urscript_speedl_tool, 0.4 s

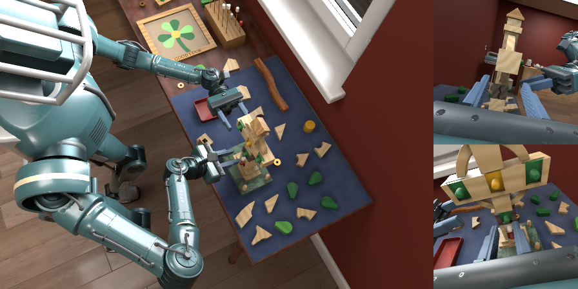R 106 1104 445, 80 43 41, 45 0 -89, 26. L 126 1087 555, 42 -19 -89, -90 2 -43, 58. Base. Camera 1284, 5 91 40, 100 -5 0

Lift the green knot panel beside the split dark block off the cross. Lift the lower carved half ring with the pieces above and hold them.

speedl(in_tool([-0.005, 0.001, 0.024, -0.01, 0.02, 0.01]), a=5) # right
rq_move(195) # right
speedl(in_tool([-0.009, -0.005, 0.025, 0.01, 0.01, -0.02]), a=5) # left
rq_move(120) # left
set_base([0.000, 0.000, 0.000])
